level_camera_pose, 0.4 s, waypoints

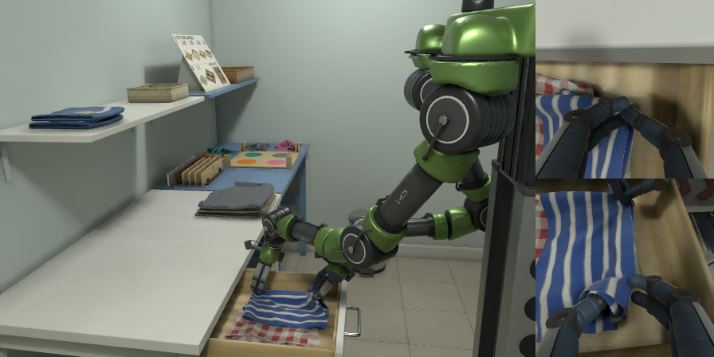R 117 710 1229, -58 79 19, 20 -9 98, 13, tips 0 -16 145, 12 15 146, -12 14 146. L -51 715 1284, -37 91 -18, 19 26 95, 0, tips 0 4 144, 12 -3 146, -12 -5 145. Base. Camera 1451, -1 28 96, 100 3 0
R529678557442579519520491598013t500500500i500500500m500500500 L487679571463591482519526595000t500500500i500500500m500500500 B500500500

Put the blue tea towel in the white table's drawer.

R530677558442579519520491598020t500496500i500503500m500504500 Lt500479487i500518490m500516492
